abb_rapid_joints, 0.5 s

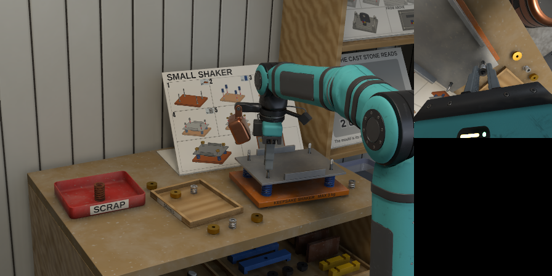R joints 28 4 99 0 78 -71, 625 -289 112, 0 0 -100, -68 73 0, 18. Camera -315 905 762, 65 -67 -36, -71 -71 3
MoveAbsJ [28.0,3.6,98.6,0.5,77.6,-71.3], vmax, fine, tool0;
g_MoveTo 17.5;

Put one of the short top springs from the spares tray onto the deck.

MoveAbsJ [28.0,4.0,101.0,0.5,74.7,-71.3], vmax, fine, tool0;
g_MoveTo 0.0;
